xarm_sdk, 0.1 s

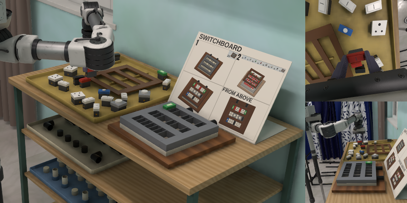R 633 -16 117, 1 0 -100, -99 15 0, 43. Base. Camera -545 -1455 818, 67 62 -41, 70 -71 5
arm.set_servo_cartesian([633.0, -16.2, 117.5, -179.7, 0.2, -98.6])
arm.set_gripper_position(333)
base.move(0.0, 0.0, 0.0)

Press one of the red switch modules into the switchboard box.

arm.set_servo_cartesian([638.2, -57.1, 134.5, -179.7, 0.2, -98.1])
arm.set_gripper_position(257)
